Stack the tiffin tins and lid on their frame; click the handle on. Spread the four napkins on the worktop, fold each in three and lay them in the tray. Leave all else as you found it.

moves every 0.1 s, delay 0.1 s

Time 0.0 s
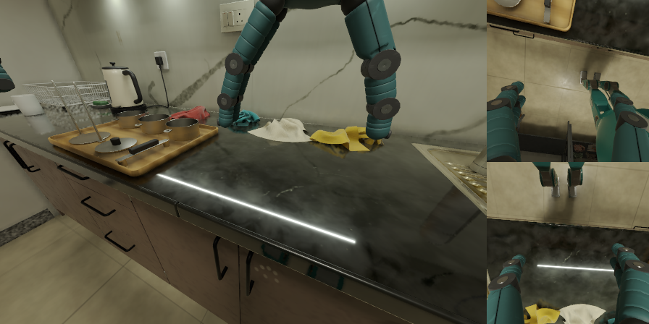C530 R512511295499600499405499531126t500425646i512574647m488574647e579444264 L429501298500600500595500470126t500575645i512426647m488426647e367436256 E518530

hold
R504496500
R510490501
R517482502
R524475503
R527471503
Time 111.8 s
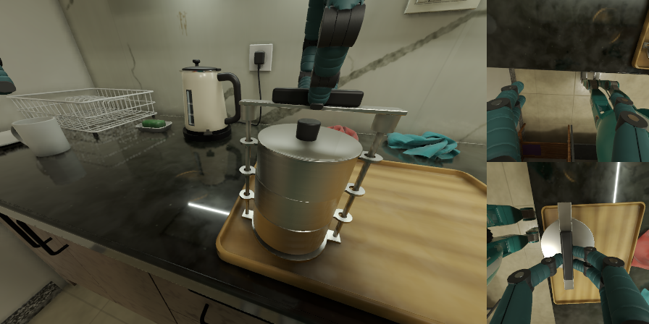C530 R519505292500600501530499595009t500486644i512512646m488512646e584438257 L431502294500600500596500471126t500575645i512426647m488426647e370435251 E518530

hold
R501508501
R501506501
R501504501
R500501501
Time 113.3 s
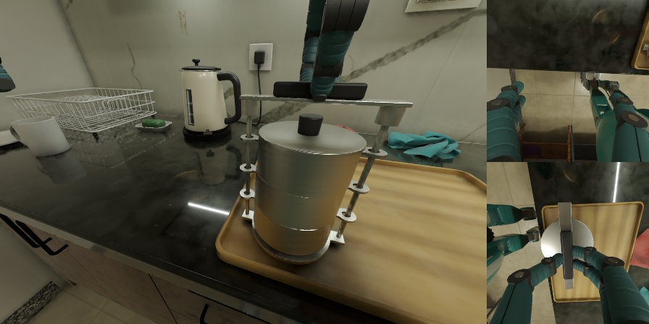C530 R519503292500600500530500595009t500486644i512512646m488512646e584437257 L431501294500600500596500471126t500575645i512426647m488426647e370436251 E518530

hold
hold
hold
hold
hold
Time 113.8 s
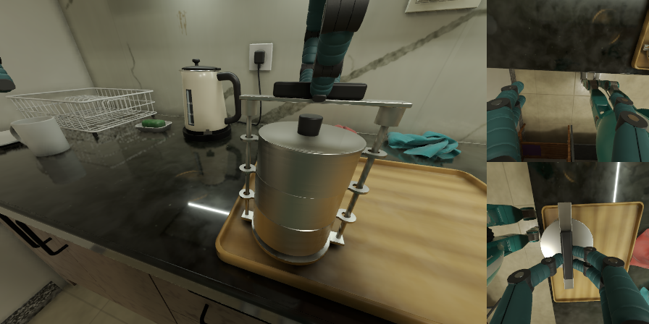C530 R519503292500600500530500595009t500486644i512512646m488512646e584437257 L431501294500600500596500471126t500575645i512426647m488426647e370435251 E518530

hold
hold
hold
hold
R500499499
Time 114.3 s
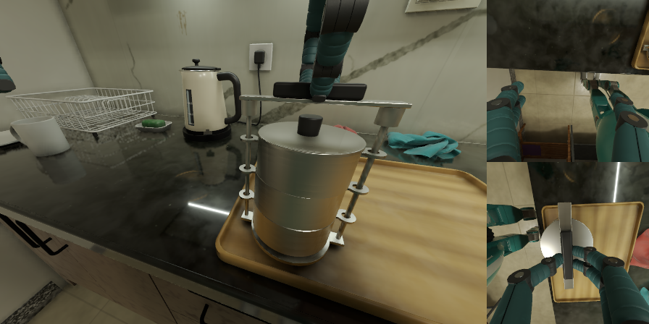C530 R519503292500600500530500595009t500486644i512512646m488512646e584437257 L431501294500600500596500471126t500575645i512426647m488426647e370435251 E518530

R500500499
R500500500
R500500500
R500501500
Rt500539472i500467480m500465479
R500502500
hold
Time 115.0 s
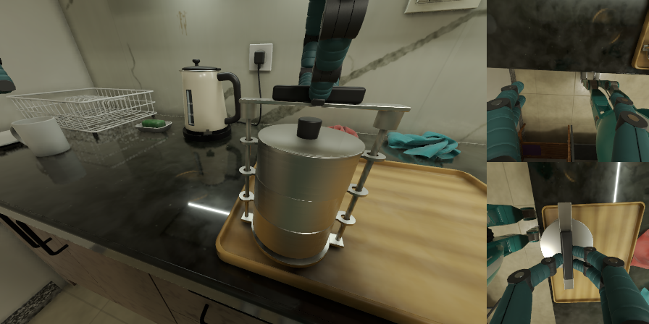C530 R518504291500600500530500595009t500486644i512512646m488512646e584437257 L431502293500600500596500471126t500575645i512426647m488426647e370435251 E518530

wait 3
R500500500 L500498500
hold
R500500501
hold
R500500500 L500498500501500500500
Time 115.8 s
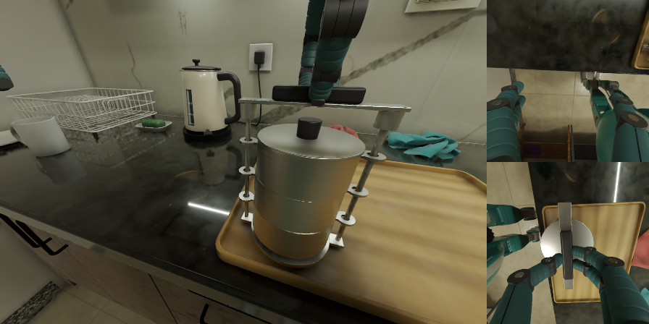C530 R518504291500600500530500595009t500486644i512512646m488512646e584437257 L431501293500600500596500471126t500575645i512426647m488426647e370436251 E518530

hold
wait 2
Rt500530483i500475488m500474487
Rt500509496i500492497m500492497
Rt500499500i500501500m500501500
Rt500498500i500502500m500502500
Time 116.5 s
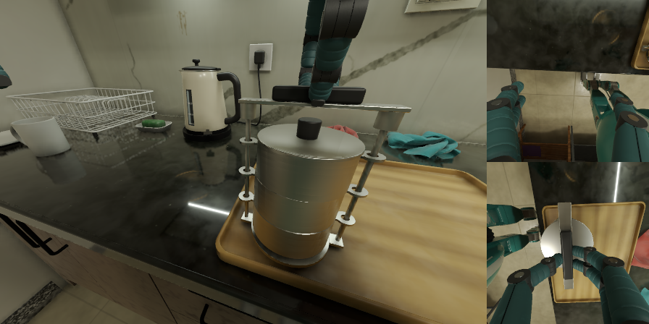C530 R518504291500600500530500595010t500485644i512512646m488512647e584437257 L431501293500600501596500471126t500575645i512426647m488426647e369437251 E518530

Rt500498500i500504500m500504500
Rt500498499i500505500m500505500
Rt500487500i500514500m500515500
Rt500481499i500517500m500518500
Rt500481499
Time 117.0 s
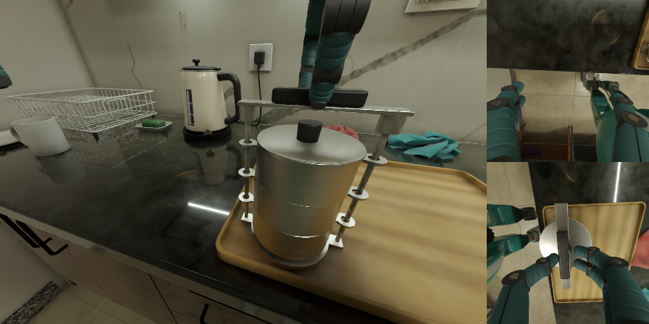C530 R518504291500600500530500595021t500479645i512517646m488517647e584437257 L431501293500600501596500471126t500575645i512426647m488426647e369437251 E518530

Rt500494500m500508500
Rt500502501
hold
hold
hold
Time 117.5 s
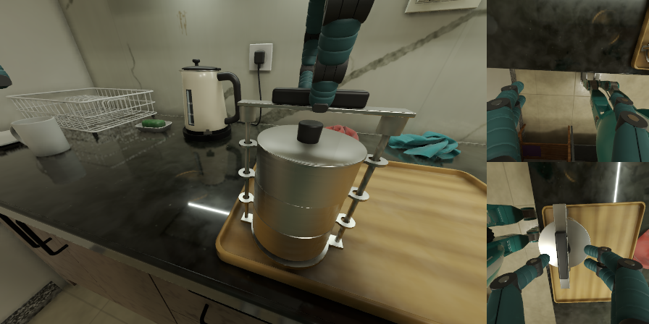C530 R518504291500600500530500595051t500465645i512532646m488533647e584437257 L431501293500600501596500471126t500575645i512426647m488426647e369437251 E518530

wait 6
R500498500
R500488500
R501478501
R501474501
R500476500
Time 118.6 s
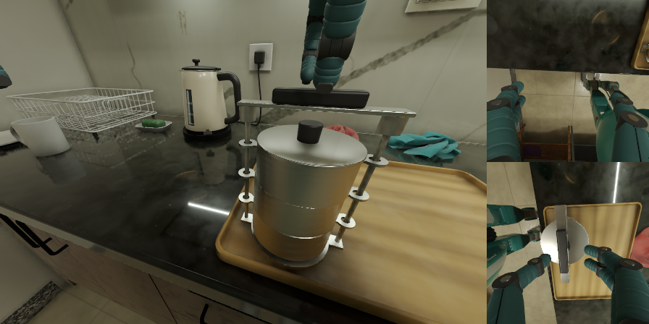C530 R519499291500600500530500595050t500466646i512533646m488533647e584435256 L431500293500600501596500471126t500575645i512426647m488426647e369437251 E518530

R500486500
hold
R500500500
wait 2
B500499500
B500496500
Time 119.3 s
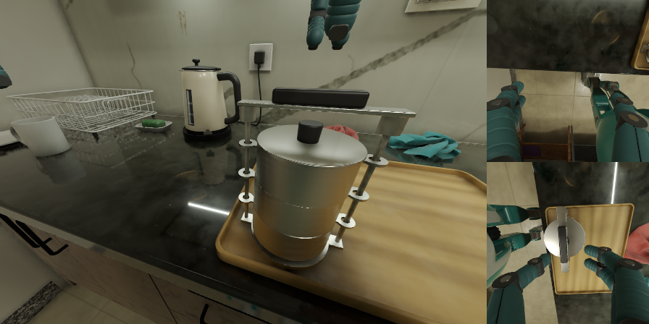C530 R519492291500600500530500595050t500466646i512533646m488533647e584432255 L431501293500600501596500471126t500575645i512426647m488426647e369437251 E518530

R500500500 B501493500
B501491500
L501500500 B501489500
B501487500
B502484500
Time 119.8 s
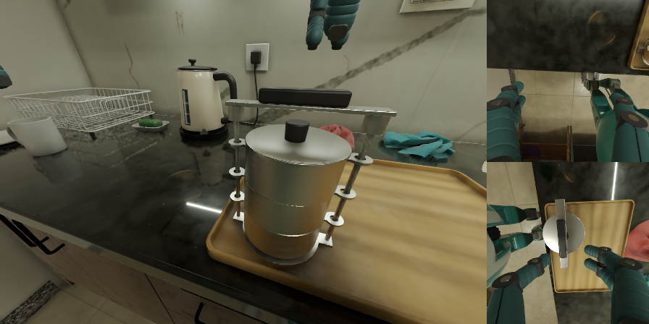C531 R518492291500600500530500595050t500466646i512533646m488533647e583432255 L431500293500600501596500471126t500575645i512426647m488426647e369436250 E518530

B502482500
B502480500
B502478500
B502476500
B503474500
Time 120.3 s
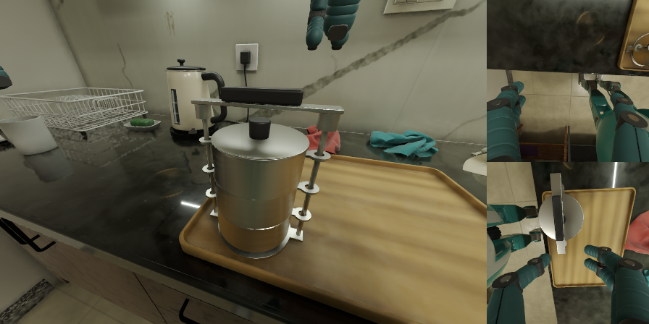C531 R520492291500600500531500595050t500466646i512533646m488533647e585432254 L432501293500600501596500471126t500575645i512426647m488426647e370437251 E518530

B503472500
B503470500
B503468500
B503467500
B503466500
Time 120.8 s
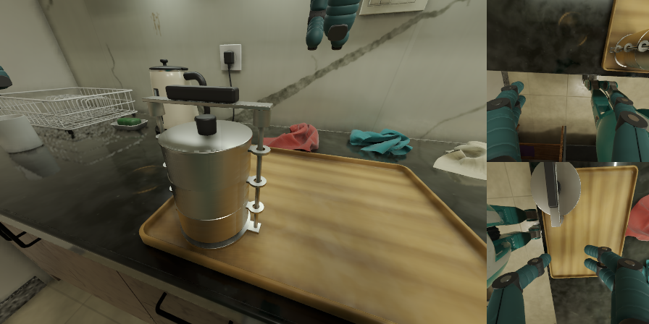C530 R519491293500600500531500595050t500466646i512533646m488533647e584431256 L431499295500600501596500471126t500575645i512426647m488426647e370436253 E518530

B504465500
B504464500
B504463500
B504462500
B504462500
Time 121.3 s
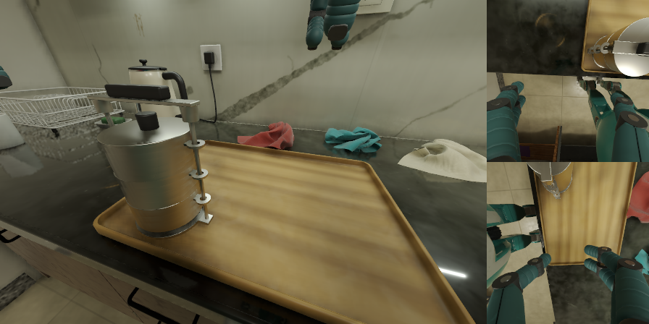C530 R522495291500600500532500595050t500466646i512533646m488533647e586435253 L434503295500600501595500469126t500575645i512426647m488426647e372439254 E518530

B504461500
B504461500
B504461500
B504461500
B504460500
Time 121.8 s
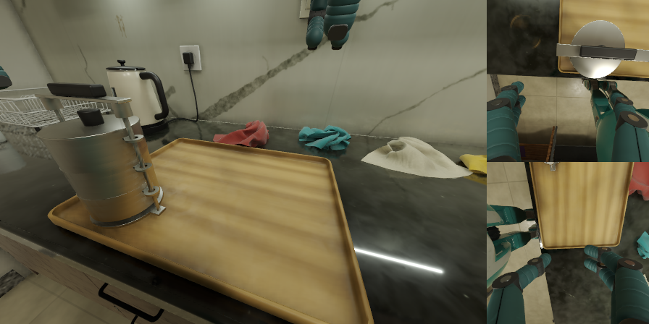C530 R520494290500600500531500595050t500466646i512533646m488533647e585434253 L432502292500600501596500471126t500575645i512426647m488426647e370439250 E518530

B503461500
B503462500
B504462500
B504463500
B504464500
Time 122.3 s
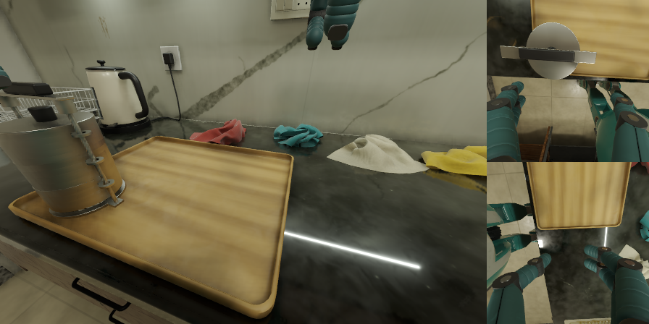C530 R518492291500600500531500595050t500466646i512533646m488533647e583432254 L431500294500600501595500470126t500575645i512426647m488426647e369437252 E518530

B504465500
B503466500
B503468500
B503469500
B503470500
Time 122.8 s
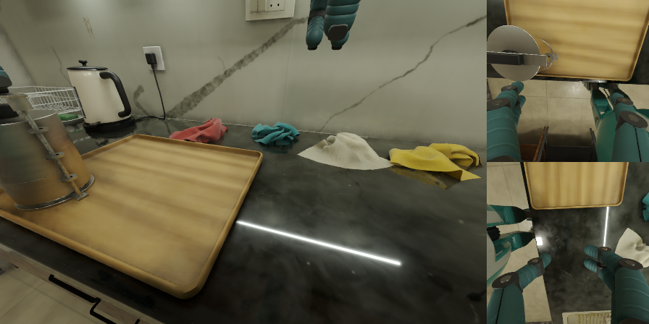C530 R521490292500600500533500594050t500466646i512533646m488533647e585430254 L434498297500600501595500468126t500575645i512426647m488426647e371435257 E518530

B503472500
B503475500
B502476500
B502478500
B502480500
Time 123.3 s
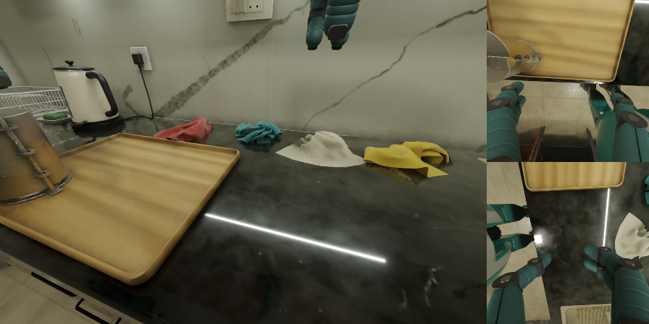C530 R517491291500600500530500595050t500466646i512533646m488533647e583431255 L429499293500600501596500471126t500575645i512426647m488426647e369436251 E518530

B502483500
B501485500
B501487500
B501489500
B501492500
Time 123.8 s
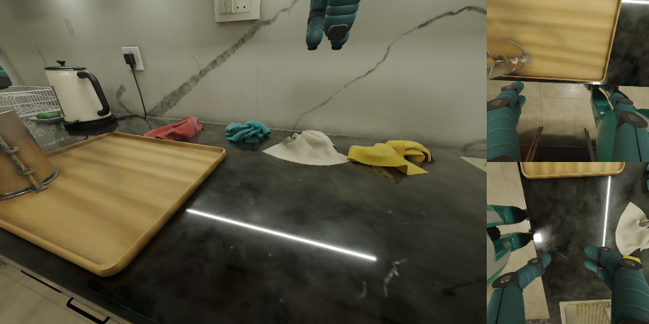C530 R520493291500600500530500595050t500466646i512533646m488533647e585433255 L432501293500600501596500471126t500575645i512426647m488426647e371437250 E518530

B501494500
B501496500
hold
hold
hold
